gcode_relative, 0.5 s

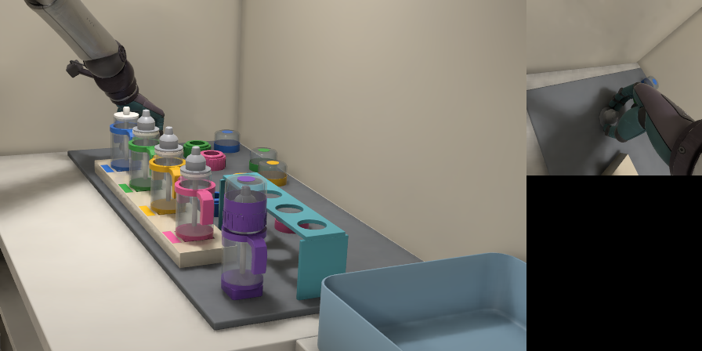R 603 342 831, 0 0 -100, 82 57 0, 36, tips 15 21 124, 23 72 125, 6 71 125, -10 40 66, -22 39 60. Base. Camera 102 -1340 1315, 41 87 -29, 91 -41 4

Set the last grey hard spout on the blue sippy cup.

G91 G1 X-0.6 Y-1.0 Z1.0 A0.0 B0.0 C0.0 S21.8
M100 (thumb) 0.2 5.2 0.1
M100 (index) 0.0 -5.9 0.0
M100 (middle) 0.0 -7.2 0.1
